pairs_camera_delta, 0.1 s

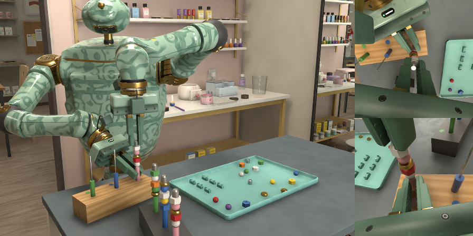R -109 142 887, 74 58 -33, -53 20 -82, 10. L -106 56 864, 1 97 24, 94 -10 34, 11. Base. Camera 410, -1 -97 -23

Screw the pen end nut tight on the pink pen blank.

R: position x=+0 y=+0 z=+0 rotation rx=-0.1 ry=+0.0 rz=+0.0 grip=-1 | L: position x=-1 y=+0 z=+0 rotation rx=+0.1 ry=+1.9 rz=+0.5 grip=-11 | base forward=+0 left=+0 turn_left=+0.0
